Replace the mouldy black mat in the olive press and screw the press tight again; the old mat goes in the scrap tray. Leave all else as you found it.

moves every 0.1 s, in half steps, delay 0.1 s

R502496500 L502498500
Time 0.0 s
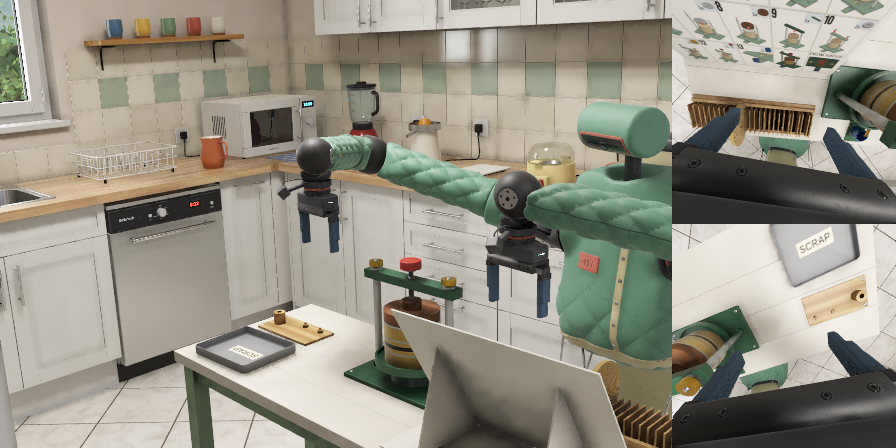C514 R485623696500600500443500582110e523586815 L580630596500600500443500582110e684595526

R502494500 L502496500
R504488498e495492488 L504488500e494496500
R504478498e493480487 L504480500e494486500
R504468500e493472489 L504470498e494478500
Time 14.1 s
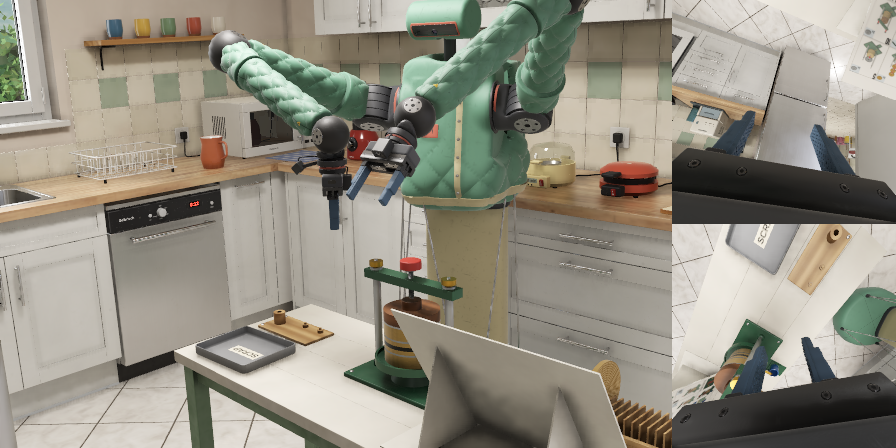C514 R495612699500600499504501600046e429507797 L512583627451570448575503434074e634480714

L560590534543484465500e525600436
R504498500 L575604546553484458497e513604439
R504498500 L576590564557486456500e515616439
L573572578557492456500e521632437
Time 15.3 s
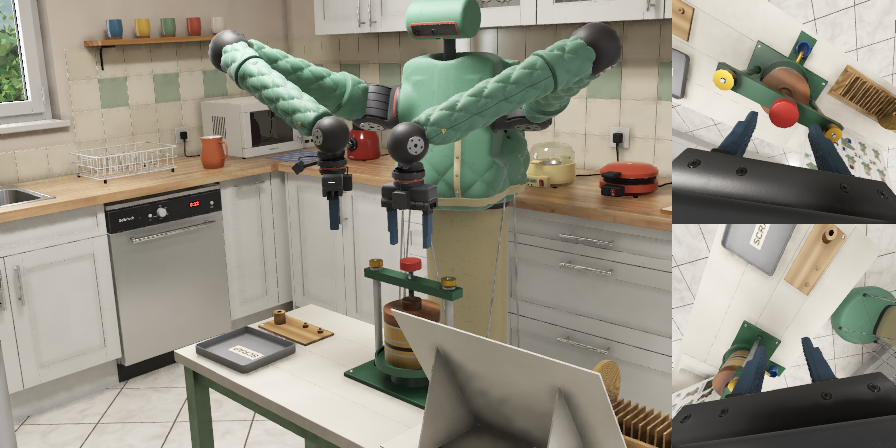C514 R495612699500600500504500600046e429507796 L535612648500600500584500446067e646513697

R502496502
R504494504 L502494502
hold
hold
R500498502
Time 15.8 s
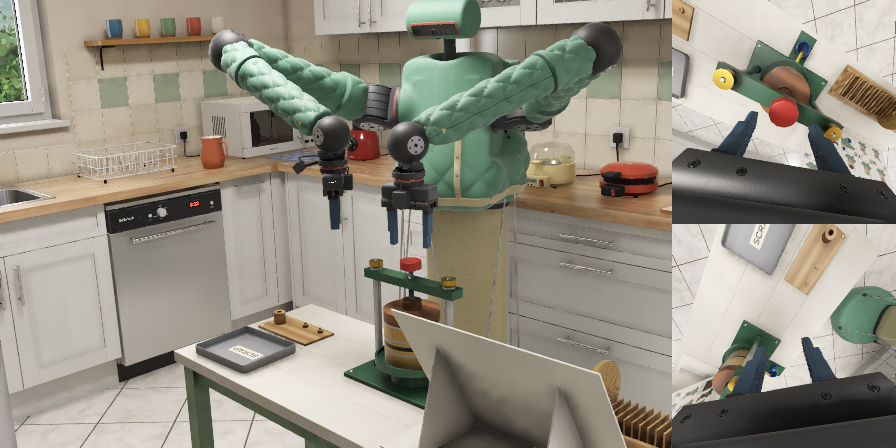C514 R495612699500600500504500600046e429507797 L535611648500600500584500446067e646513697

hold
L502508502500500500497e485532489
L502526502500502500500e489558481
L502544500e486568479
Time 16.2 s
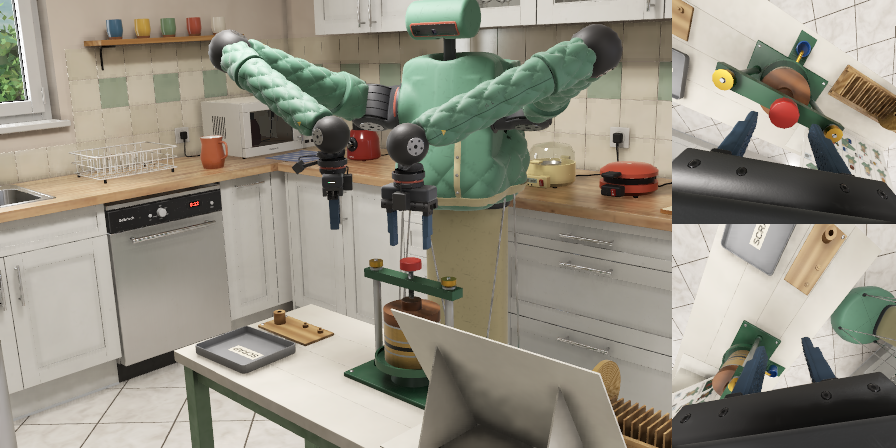C514 R495612699500600500504500600046e429507797 L535613648500600500584500446065e646515696

L502554500e481560483
L500550500e479544488
L500536502
L500520504
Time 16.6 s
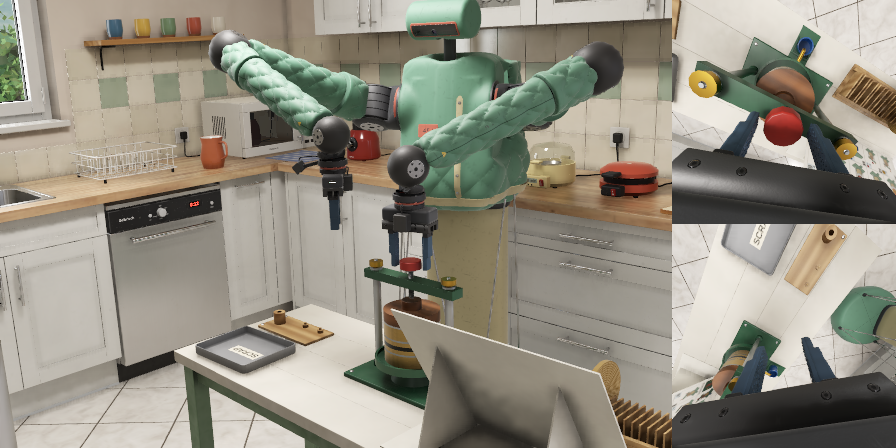C514 R495612699500600500504500600046e429507797 L535625647500600500584500446064e646524693

L502508504500500500497
L502498502
L502496500500500500470
hold
